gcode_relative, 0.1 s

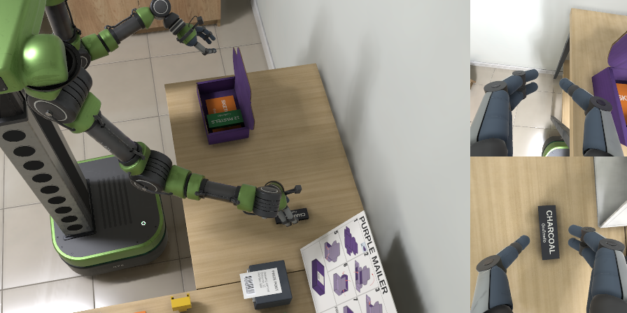R 651 -436 834, 44 -13 -89, -6 -99 12, 61, tips 0 -39 146, 12 39 147, -12 39 147. L 548 251 881, 74 -2 -67, -2 -100 0, 33, tips 0 26 146, 12 -24 146, -12 -24 146. Base. Camera 285 -1038 2434, 13 46 -88, 97 -24 2

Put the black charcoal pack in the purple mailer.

T1 G91 G1 X2.1 Y-0.1 Z-6.7 A0.0 B0.0 C0.0 S54.8
T1 M100 (thumb) 0.0 2.7 -1.0
T2 G91 G1 X0.0 Y0.0 Z0.0 A0.0 B0.0 C0.0 S33.3
